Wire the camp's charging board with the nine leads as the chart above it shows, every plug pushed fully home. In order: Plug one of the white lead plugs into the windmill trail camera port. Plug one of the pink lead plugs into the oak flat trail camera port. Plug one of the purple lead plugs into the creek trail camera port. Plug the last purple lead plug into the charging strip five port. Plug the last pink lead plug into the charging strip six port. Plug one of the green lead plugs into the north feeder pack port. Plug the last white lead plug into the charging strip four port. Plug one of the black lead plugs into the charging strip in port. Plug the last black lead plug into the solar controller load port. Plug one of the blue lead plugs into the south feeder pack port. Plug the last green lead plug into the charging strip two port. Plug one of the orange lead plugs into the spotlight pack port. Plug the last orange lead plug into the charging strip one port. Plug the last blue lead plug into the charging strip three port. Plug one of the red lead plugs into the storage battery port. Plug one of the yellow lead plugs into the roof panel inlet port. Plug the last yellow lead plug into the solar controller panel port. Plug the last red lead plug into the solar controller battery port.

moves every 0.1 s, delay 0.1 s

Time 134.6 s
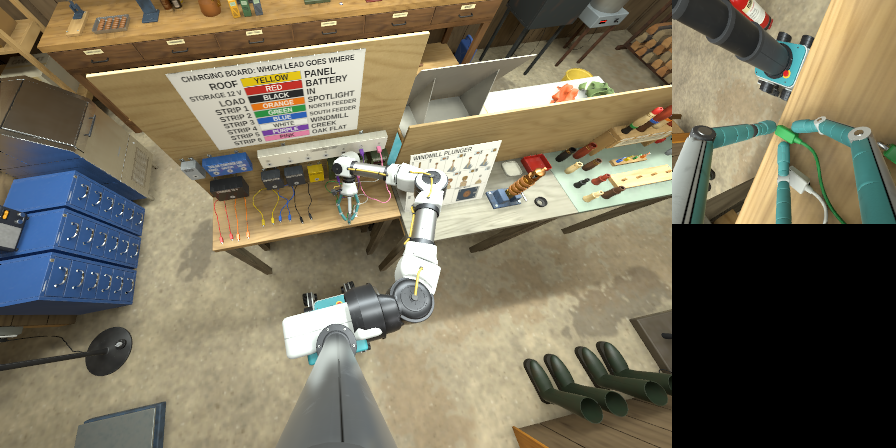C568 R516758361503581442496558581022t500483700i515509699m485508699e578662348

R499498499t500501500
R499493498i499500500m501500500
R499488499500499500500
R498488500500493500500
R497492500501486500500
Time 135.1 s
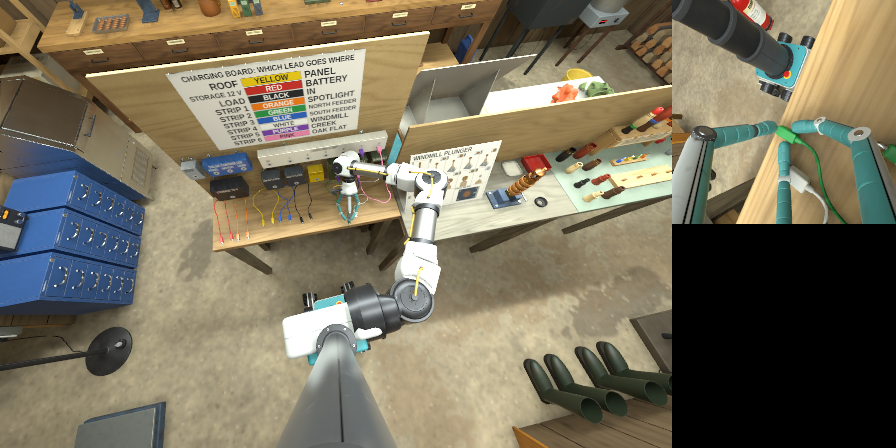C568 R516757361503581441496559581020t500484700i514509699m486509699e578662348

R496498500501484499500
R496503500501486499500
R498508499500491499500e486503504
R499511499500495500500
R499509499
